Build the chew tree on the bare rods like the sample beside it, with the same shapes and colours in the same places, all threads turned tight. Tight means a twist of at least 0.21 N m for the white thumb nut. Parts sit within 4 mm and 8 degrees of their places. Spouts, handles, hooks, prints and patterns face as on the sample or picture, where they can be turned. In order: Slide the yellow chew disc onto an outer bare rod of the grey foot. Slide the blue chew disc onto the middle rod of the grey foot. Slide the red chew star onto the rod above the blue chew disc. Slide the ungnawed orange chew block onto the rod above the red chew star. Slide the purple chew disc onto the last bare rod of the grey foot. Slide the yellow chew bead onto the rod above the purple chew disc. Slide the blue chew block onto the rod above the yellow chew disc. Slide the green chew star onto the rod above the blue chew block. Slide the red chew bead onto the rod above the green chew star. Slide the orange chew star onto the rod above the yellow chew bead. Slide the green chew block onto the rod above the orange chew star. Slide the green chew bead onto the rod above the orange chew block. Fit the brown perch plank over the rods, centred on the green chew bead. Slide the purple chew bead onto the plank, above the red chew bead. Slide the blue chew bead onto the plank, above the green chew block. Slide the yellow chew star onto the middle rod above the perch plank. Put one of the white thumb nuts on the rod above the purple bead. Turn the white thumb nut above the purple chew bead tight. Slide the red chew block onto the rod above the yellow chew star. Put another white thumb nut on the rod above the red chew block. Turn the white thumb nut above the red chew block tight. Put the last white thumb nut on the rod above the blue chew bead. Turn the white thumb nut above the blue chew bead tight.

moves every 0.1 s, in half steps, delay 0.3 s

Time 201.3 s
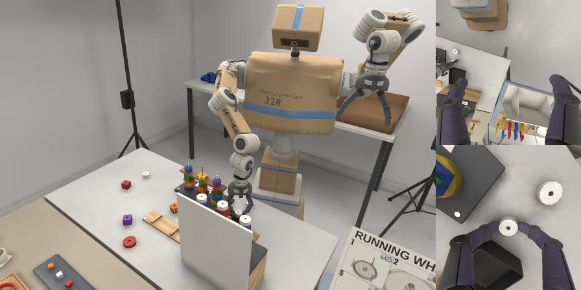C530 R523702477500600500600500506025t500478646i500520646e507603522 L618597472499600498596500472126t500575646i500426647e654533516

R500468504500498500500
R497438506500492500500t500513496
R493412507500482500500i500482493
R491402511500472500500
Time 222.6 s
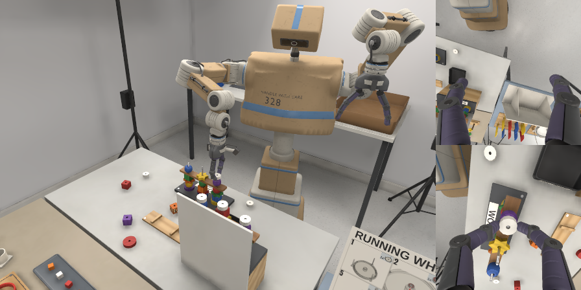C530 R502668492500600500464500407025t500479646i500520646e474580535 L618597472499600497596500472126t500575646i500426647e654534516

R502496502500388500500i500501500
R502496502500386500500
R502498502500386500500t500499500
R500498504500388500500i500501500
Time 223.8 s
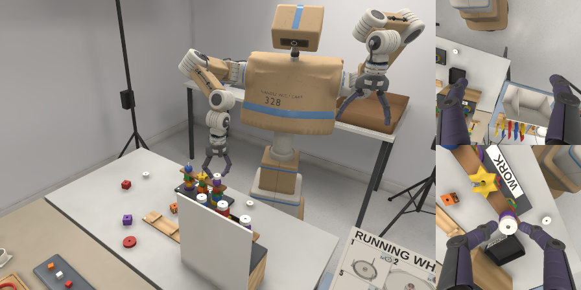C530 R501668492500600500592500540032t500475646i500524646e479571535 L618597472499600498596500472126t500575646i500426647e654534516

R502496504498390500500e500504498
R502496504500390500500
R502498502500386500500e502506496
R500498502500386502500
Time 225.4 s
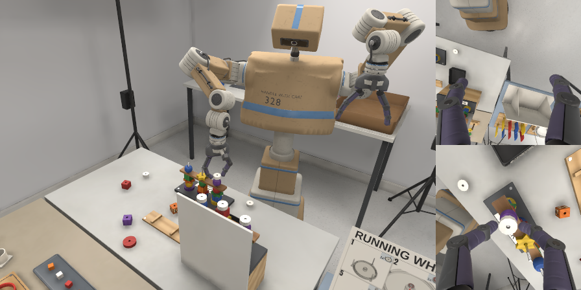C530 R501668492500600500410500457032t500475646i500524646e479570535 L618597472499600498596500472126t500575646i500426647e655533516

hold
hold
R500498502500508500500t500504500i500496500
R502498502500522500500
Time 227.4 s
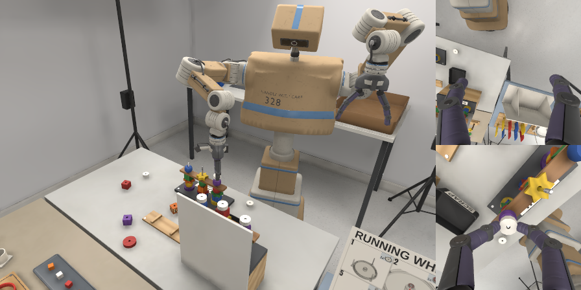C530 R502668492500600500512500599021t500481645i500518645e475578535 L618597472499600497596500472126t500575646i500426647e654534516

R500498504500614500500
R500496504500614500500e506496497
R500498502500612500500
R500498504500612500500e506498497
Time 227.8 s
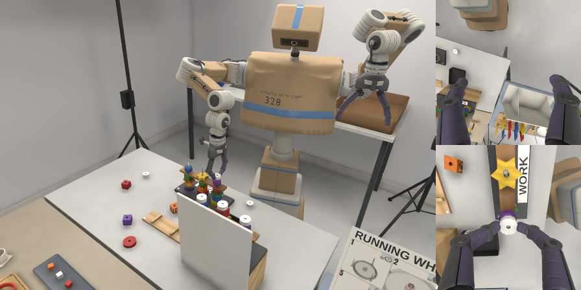C530 R502668492500600500574500568021t500481645i500519645e475579535 L618597472499600497596500472126t500575646i500426647e654533516

R500496504500614500500e504498498
R500498504500614500500
R500498502500614500500e504502496
R502496504500612500500i500469485
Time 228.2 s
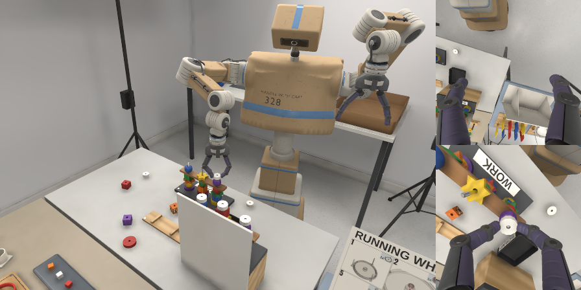C530 R502668492500600500599500486021t500481645i500519645e475578535 L618597472499600498596500472126t500575646i500426647e654534516

R502498504500612500500e506496497
R500498504500614500500
R502496502500616500500e504496498
R502498502500614500500
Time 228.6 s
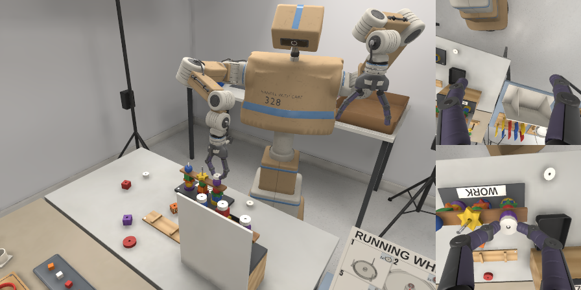C530 R502668492500600500567500426021t500481645i500519645e475579535 L618597472499600497596500472126t500575646i500426647e654533516

R502498502500614500500e500506498
R502498502498606500500
R502498502500570500500
hold
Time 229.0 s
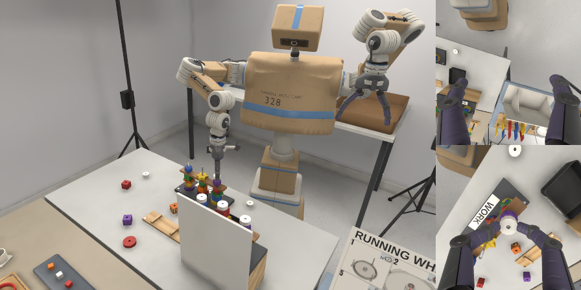C530 R501668492500600500493500400021t500481645i500519645e475579535 L618597472499600497596500472126t500575646i500426647e655534516

hold
hold
R502498502498492500500t500511496i500483494
R502498502498478500500t500499500i500499500
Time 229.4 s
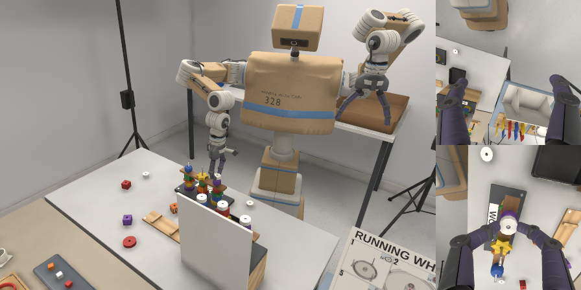C530 R502668492500600500454500411021t500481645i500519645e475580535 L618597472499600498596500472126t500575646i500426647e655533516

R502498502500444500500t500498500i500502500
R502498502500410500500t500498500i500502500
R502498502500392500500e512480497
R500496504500388500500
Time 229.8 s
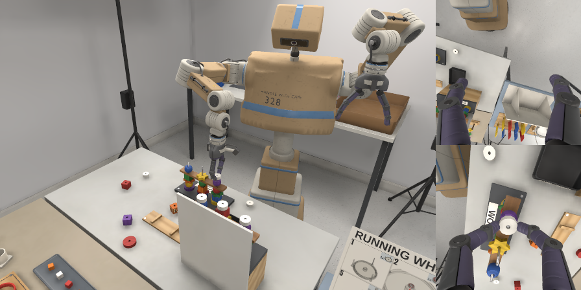C530 R502668492500600500471500404025t500479645i500520646e475580535 L617597472499600497596500472126t500575646i500426647e655533516

R500496504500386502500
R500498504500388500500i500501500
R500498502500388500500e514482498
R500496502500386500500
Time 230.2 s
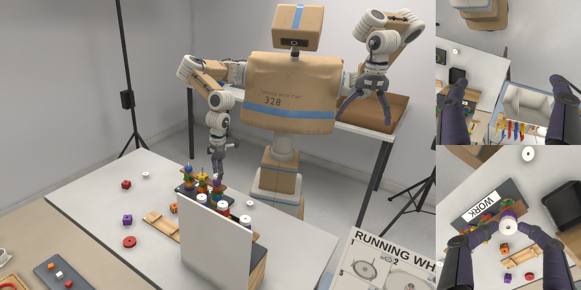C530 R502668492500600500537500407028t500477645i500522646e476577535 L618597472499600497596500472126t500575646i500426647e655533516

R502496502500386500500i500499500
R502496502500388500500t500499500i500501500e506498497
R502498502500390500500
R500498502500386500500t500499501e502502498
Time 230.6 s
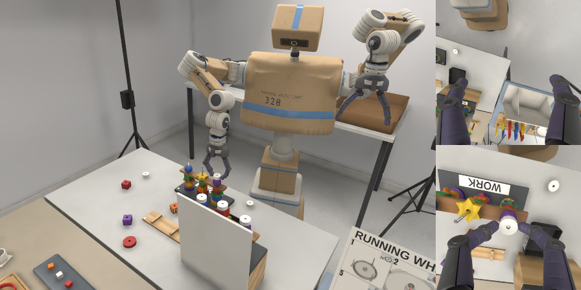C530 R502668492500600500596500472029t500477645i500523646e478572535 L618597472499600498596500472126t500575646i500426647e654533516

R500498504500388502500e500510496
R500498502498388502500t500499501
R500498502500386500500t500499500i500501501e500504498
R502496502500388500500
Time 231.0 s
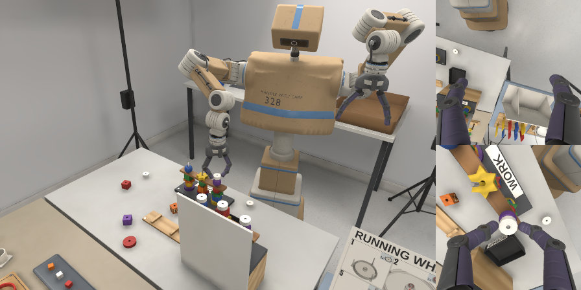C530 R502668492500600500588500548031t500476646i500523646e478572535 L618597472499600498596500472126t500575646i500426647e654534516

R502498504500388500500e502506496
R502496502500384500500
R500498502500386500500e500506498
R500496502500386500500
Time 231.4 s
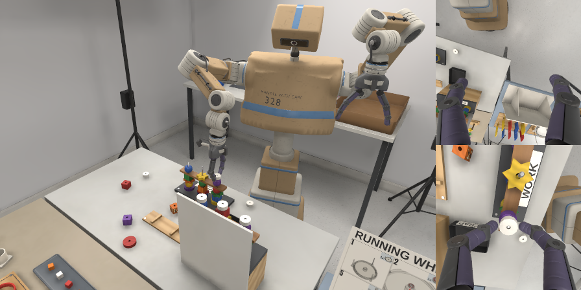C530 R502668492500600500537500593033t500475646i500525647e478572535 L618597472499600497596500472126t500575646i500426647e654533516

R500498504500388500500e500506498
R502496502498386500500
R500498502498388500500e500504498
R500498502500388502500
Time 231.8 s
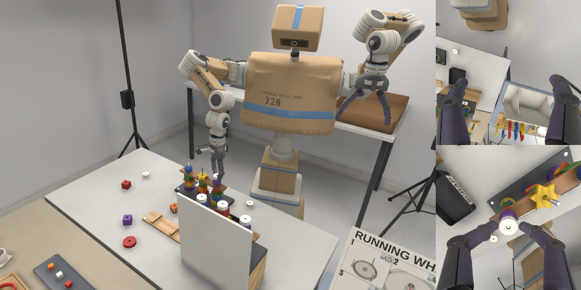C530 R502668492500600500459500591033t500475646i500525647e478572535 L618597472499600498596500472126t500575646i500426647e654534516

R500498504500388502500e502506496
R502496504500386500500
R502496502500388500500
R500498502500386500500
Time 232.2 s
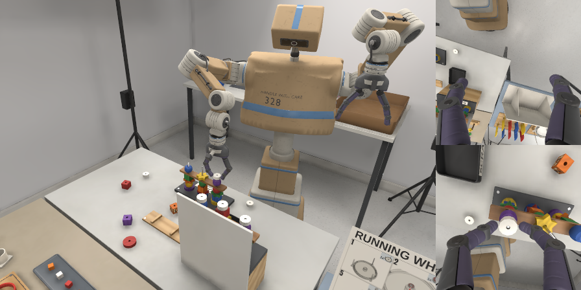C530 R501669492500600500406500534033t500475646i500525647e478572535 L618597472499600497596500472126t500575646i500426647e654534516

R500498502500388500500
R502498502500392500500
R502496502500432500500
R500496502500472500500
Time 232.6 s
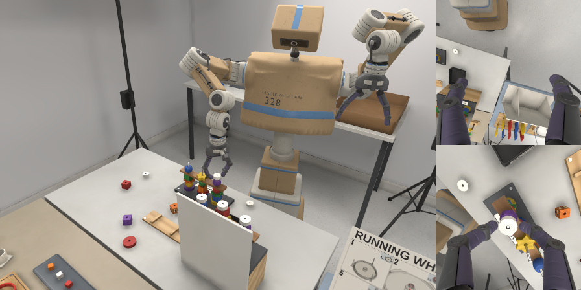C530 R501669492500600500410500457033t500475646i500525647e480570535 L618597472499600497596500472126t500575646i500426647e654534516

hold
hold
R502498504500508500500t500505500i500494500
R502498504500522500500
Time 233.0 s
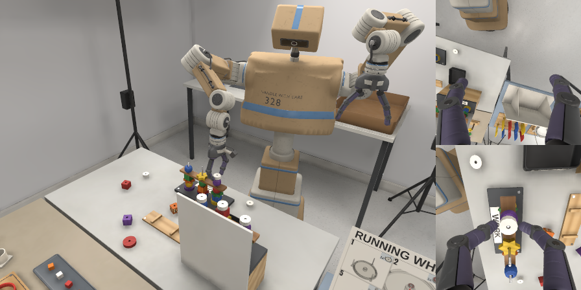C530 R501668492500600500434500424033t500475646i500525647e481568535 L618597472499600497596500472126t500575646i500426647e654534516

R502498502500558500500t500505500i500494500
R500498502500590500500t500504498i500492497
R500498502500608500500t500515494i500477490
R500498502498614500500t500524489i500465481
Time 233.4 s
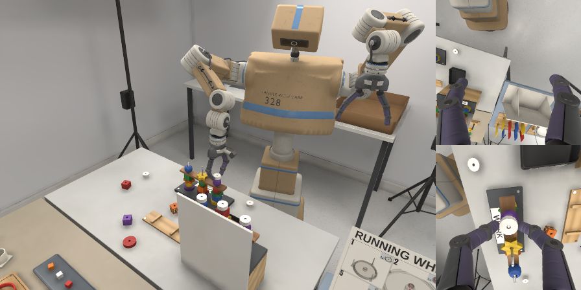C530 R502668492500600500422500438027t500478646i500522647e481569535 L618597472499600497596500472126t500575646i500426647e654534516

R502496502498614500500t500526487i500463479
R502496502500612500500t500526487i500463479
R502496502500614500500
R500496502500614500500
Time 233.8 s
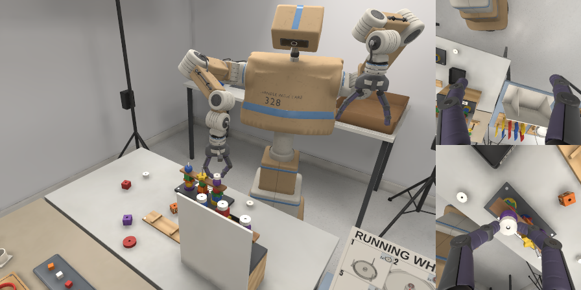C530 R502669492500600500401500510021t500481645i500518646e477573535 L618597472499600498596500472126t500575646i500426647e654534516

R500496502500614500500
R502496502500614500500
R502496504500614500500e498510498
R500496502500612500500e504494498
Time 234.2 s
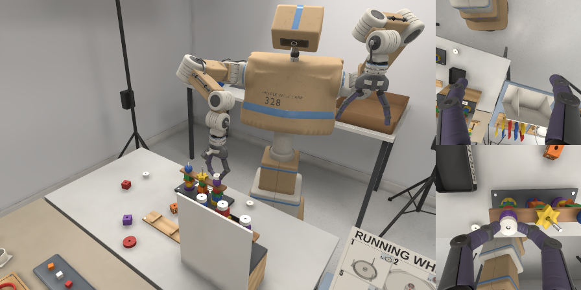C530 R502669492500600500430500572021t500481645i500519646e476576535 L618597472499600497596500472126t500575646i500426647e654534516

R502494502500612500500
R502494502500612500500e504502496
R500496502500612500500
R502494502500612500500e504496498
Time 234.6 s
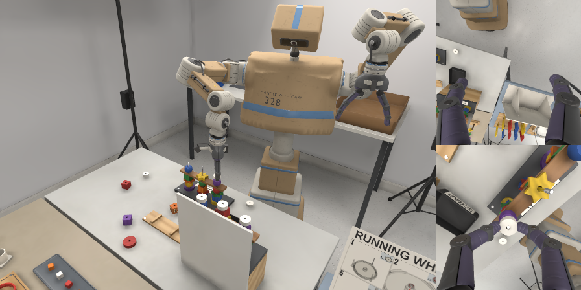C530 R501669492500600500503500600021t500481645i500519646e475578535 L617597472499600498596500472126t500575646i500426647e654533516

R502494502500612500500
R502494502500614500500e504496498
R500494502500612500500e504498498
R502494502500614500500
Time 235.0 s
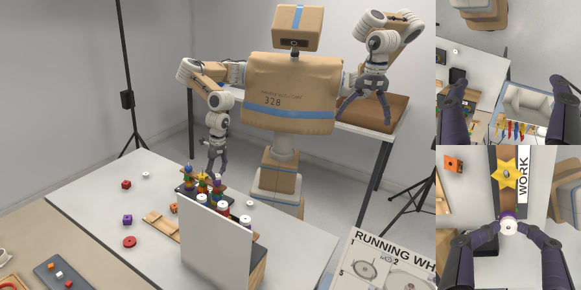C530 R502669492500600500580500560021t500481645i500519646e475579535 L618597472499600498596500472126t500575646i500426647e654534516

R502494502500614500500e502500498
R502494502500614500500
R502494502500612500500e506496497
R500494502500612500500
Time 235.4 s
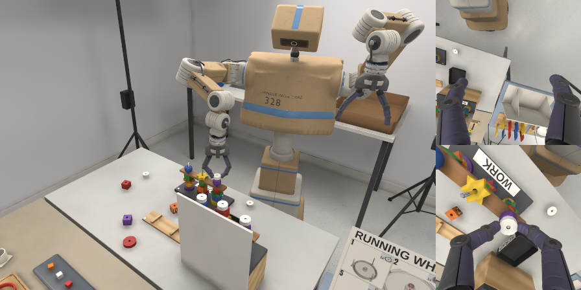C530 R502669492500600500600500495021t500481645i500519646e475579535 L618597472499600497596500472126t500575646i500426647e654534516

R502494502500612500500e506492499
R502494502500614500500
R502494502500614500500e504496498
R500494502500616500500e502500498
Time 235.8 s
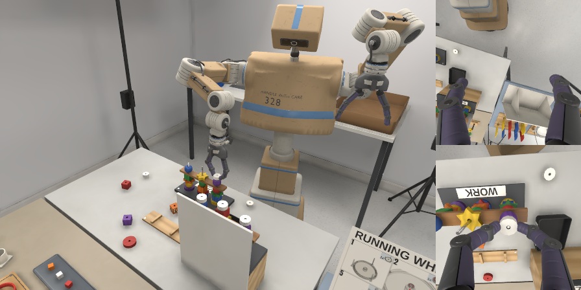C530 R502669492500600500559500419021t500481645i500519646e475579535 L618597472499600498596500472126t500575646i500426647e654534516

R500494502500612500500
R500494502500604500500
R500494502500570500500
hold
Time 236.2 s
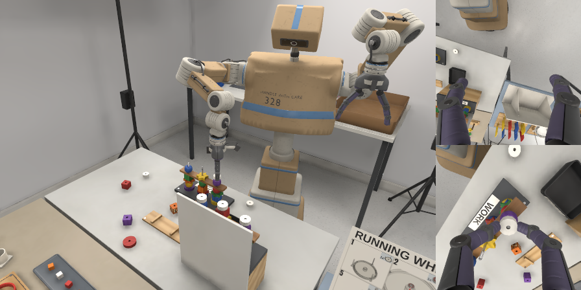C530 R502669492500600500493500400021t500481645i500519646e475579535 L617597472499600497596500472126t500575646i500426647e654534516

hold
hold
R502494502500492502500t500514495i500480492
R502494502500478502500t500499500i500499500
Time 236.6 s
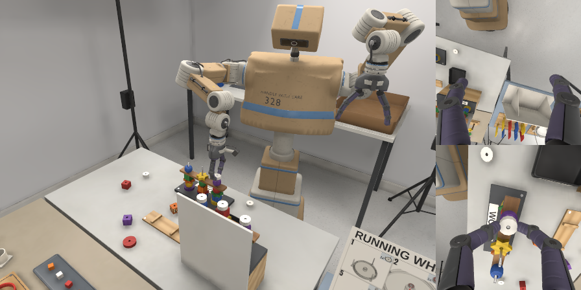C530 R502669492500600500454500411021t500481645i500518646e474581535 L618597472499600498596500472126t500575646i500426647e654534516

R500494502500446500500t500498500i500502500e506482501
R500496504500416500500t500497500i500503500
R502496504500398500500
R502498504500394500500
R502498502500394500500
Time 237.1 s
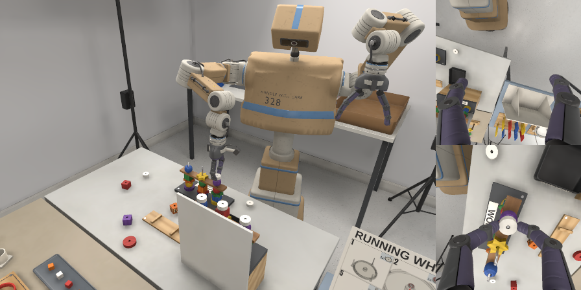C530 R501668492500600500478500402026t500478645i500520646e475578535 L618597472499600498596500472126t500575646i500426647e654534516

R500498502500394500500i500501500e512482497
R502496502500394500500t500499500
R502496504500394500500i500502500
R502498504500394500500
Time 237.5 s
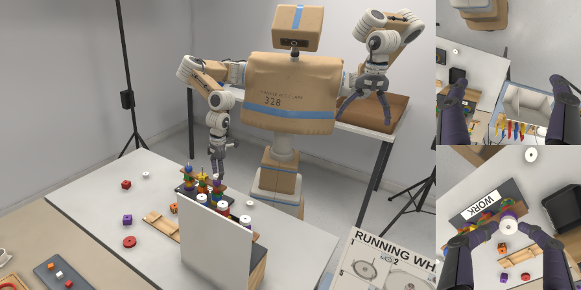C530 R502668492500600500550500413029t500477645i500522646e476575535 L618597472499600498596500472126t500575646i500426647e654534516

R500498502500394500500
R500498502500394500500
R500496502500396500500e504504496
R502496502500396500500
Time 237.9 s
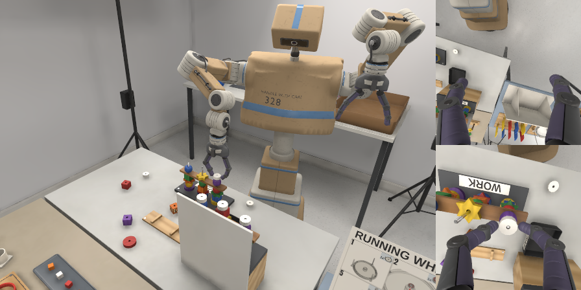C530 R502669492500600500596500471032t500476645i500524646e478572535 L618597472499600498596500472126t500575646i500426647e655533515

R500498502500396500500t500499500e500510496
R500498502500394502500
R500498504500402502500e498508498
R502496504500436500500
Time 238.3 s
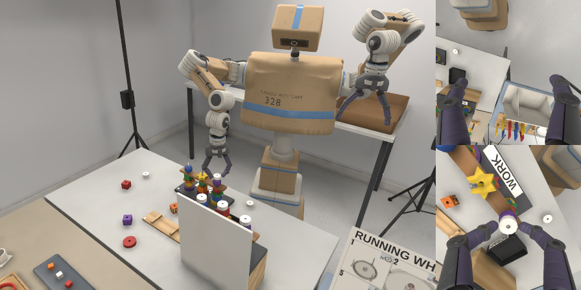C530 R502668492500600500590500544032t500476645i500524646e478572535 L618597472499600498596500472126t500575646i500426647e654534516

R502498504500474500500
hold
hold
Rt500504500i500496500
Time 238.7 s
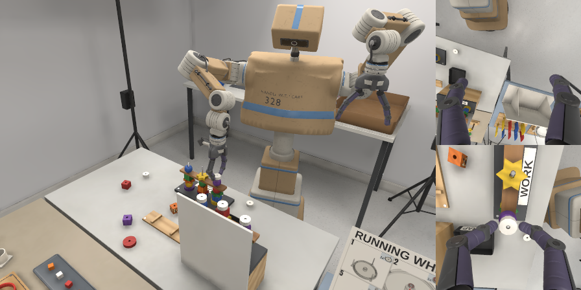C530 R502668492500600500554500584033t500475645i500524646e478573535 L618597472499600497596500472126t500575646i500426647e654534516

Rt500510500
Ri500496500
Rt500498500i500496500
Rt500504498i500492498
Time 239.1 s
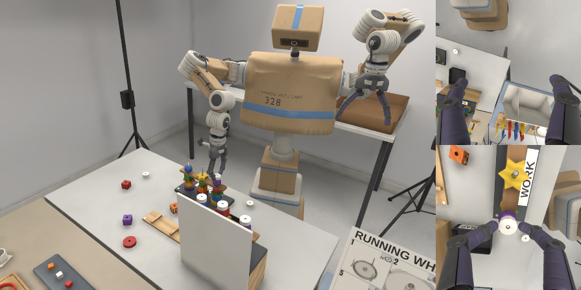C530 R502669492500600500553500585029t500477645i500523646e478573535 L618597472499600498596500472126t500575646i500426647e654534516

Rt500516494i500477491
R500498502t500527488i500466482
Rt500529486i500464479
R500496502500504500500i500463479
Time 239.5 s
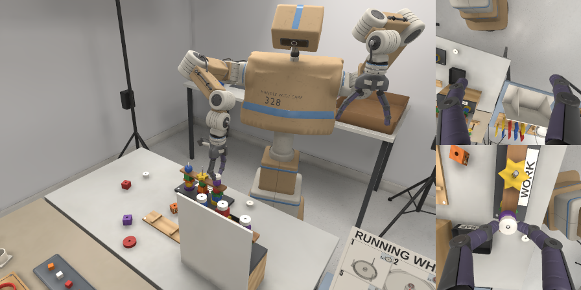C530 R502668492500600500553500585023t500479646i500519646e478573535 L618597472499600497596500472126t500575646i500426647e654534516

R502496502500528500500
R502496502498558500500t500522490i500469485
R502496504498574500500t500516494i500478491
R502496504500574500500t500513496i500482494
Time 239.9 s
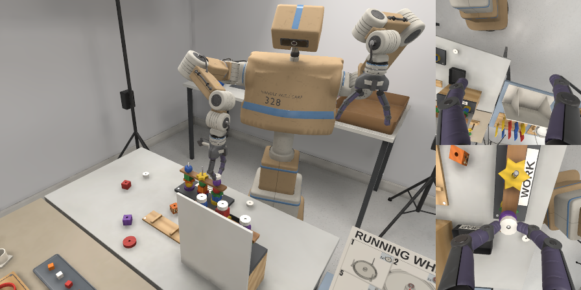C530 R502669492500600500555500584021t500481645i500519646e478573535 L618597472499600498596500472126t500575646i500426647e654534516

R500496502500568500500
R500498502500562500500t500515494i500480492
R502498502500556500500
R502498502500556500500t500513495i500481493
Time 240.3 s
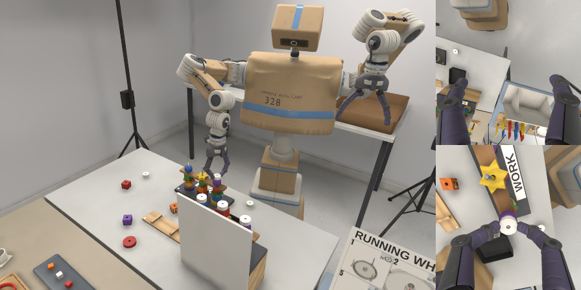C530 R502668492500600500588500547023t500480646i500519646e476575535 L617597472499600497596500472126t500575646i500426647e654534516

R502498502500554500500
R502496502500554500500
R502496502500556500500t500515495i500480492e500506498
R502498502498556500500t500518493i500475489e502496500
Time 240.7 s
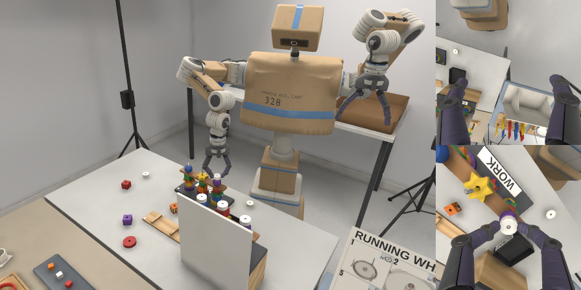C530 R502668492500600500600500509023t500481646i500520646e476578535 L618597472499600497596500472126t500575646i500426647e654534516

R502498502498556500500t500521491i500472487
R502496502500554500500t500523489i500468484e504496498
R500498502500542500500t500526488i500465482
R502496502500530500500t500528486i500462478
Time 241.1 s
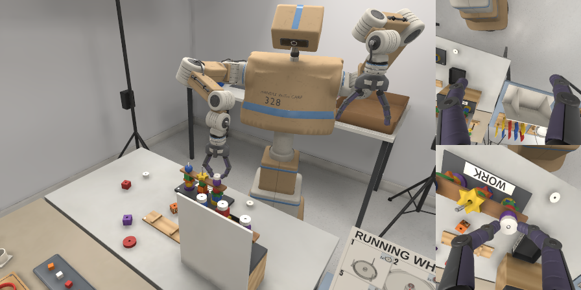C530 R502669492500600500596500471023t500480646i500519646e475579535 L617597472499600498596500472126t500575646i500426647e654534516

R502496502500522500500
R502496502500520500500
R502496502500520500500i500462479
R502496502500520500500
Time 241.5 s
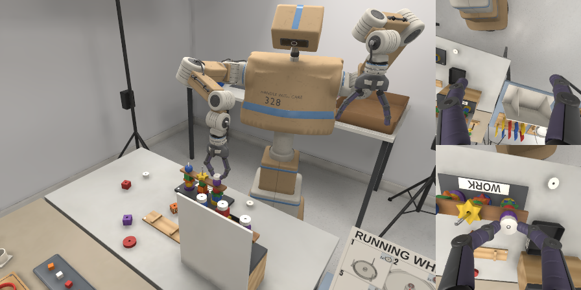C530 R501669492500600500584500446022t500481646i500519646e475579535 L617597472499600498596500472126t500575646i500426647e654534516

R502496502500520500500
R502496502500520500500e504496498
R502496502500520500500
R502496502500520500500e506490499
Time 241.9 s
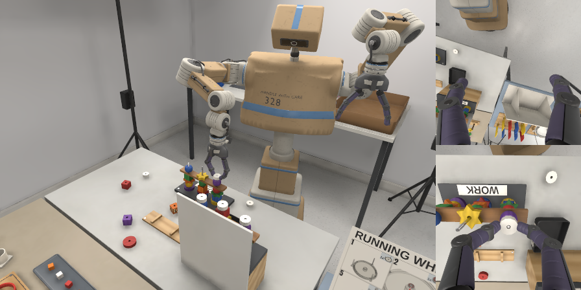C530 R502669492500600500577500436022t500481646i500519646e475579535 L617597472499600497596500472126t500575646i500426647e654534516

R502496502498520500500
R502496502500494500500e502508496
Re502508496
hold
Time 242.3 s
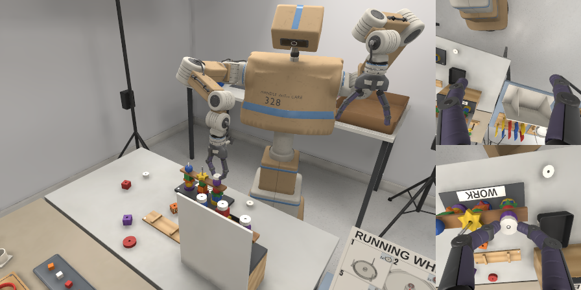C530 R501669492500600500569500427022t500481646i500519646e475578535 L617597472499600497596500472126t500575646i500426647e654534516

hold
hold
Rt500516494i500477491
Rt500501500i500498500
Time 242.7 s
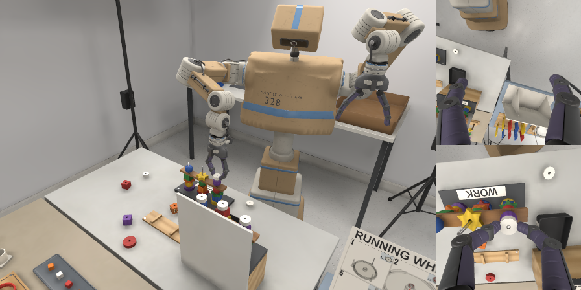C530 R502668492500600500572500430022t500481646i500520646e475578535 L617597472499600497596500472126t500575646i500426647e654534516

R502494502t500498500i500502500
R502492502t500496500i500504500
R502484502t500492499i500509499
R498474504t500491500i500509500e506480503
R483462508t500494500i500506500e499468512
R464454514498498502500t500498500e485464525
R435458521498496502500e466470539
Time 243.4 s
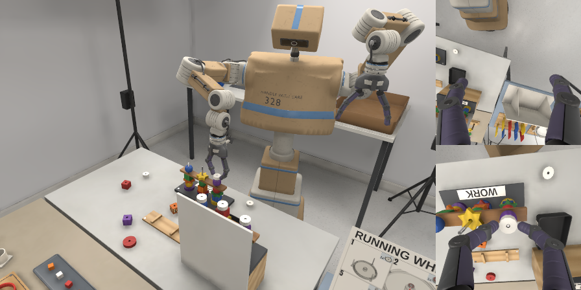C530 R502666492500600500572500430036t500474646i500526646e476576535 L618597472499600498596500472126t500575646i500426647e654534516

R408472528496494504500
R394490533495494506500
R392500535493492507500
R394508533493488507500
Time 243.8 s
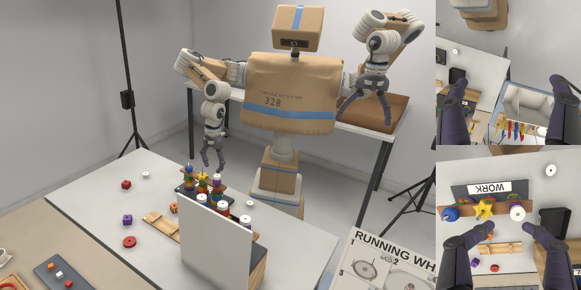C530 R495659494499600499573500431043t500470646i500529646e472571541 L618597472499600498596500472126t500575646i500426647e654534516

R396514533491486509500
R396520533487484511500
R398526533485482512500
R400530531485480512500
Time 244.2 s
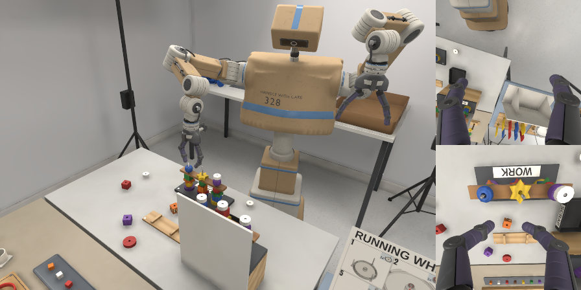C530 R470660501495600494578500437043t500470646i500529646e457572556 L617597472499600498596500472126t500575646i500426647e654534516

R402534530485480512500e458554572
R402536532483480510500e462566576
R400538531483482510500e469562579
R400538533483482508500e481548568
